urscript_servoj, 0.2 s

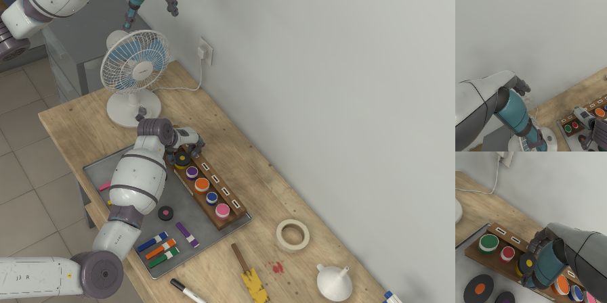R joints 61 19 -52 77 23 -74 44, 850 -49 83, 0 -1 -100, 100 -2 1, 59, tips 21 18 153, 34 97 155, 9 97 155. L joints 91 15 -35 79 37 -110 32, 817 92 581, 0 0 -100, -100 0 0, 119, tips 21 14 152, 30 -130 154, 6 -130 154. Torso joints 562. Base. Camera 283 -814 1371, 44 43 -79, 79 -60 12
servoj([1.0560, 0.3235, -0.9112, 1.3374, 0.4016, -1.2860, 0.7704]) # right
rq_move(128) # right
set_thumb([0.021, 0.018, 0.153]) # right
set_index([0.034, 0.097, 0.155]) # right
set_middle([0.009, 0.097, 0.155]) # right
servoj([1.5861, 0.2670, -0.6112, 1.3764, 0.6423, -1.9166, 0.5522]) # left
rq_move(0) # left
set_thumb([0.021, 0.014, 0.152]) # left
set_index([0.030, -0.130, 0.154]) # left
set_middle([0.006, -0.130, 0.154]) # left
set_torso([0.562])
set_base([0.000, 0.000, 0.0000])

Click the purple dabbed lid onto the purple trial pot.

servoj([1.0571, 0.3194, -0.9026, 1.3693, 0.3710, -1.3499, 0.8312]) # right
rq_move(130) # right
set_thumb([0.021, 0.019, 0.153]) # right
servoj([1.5853, 0.2673, -0.6112, 1.3765, 0.6424, -1.9163, 0.5521]) # left
set_base([0.000, 0.000, 0.0001])
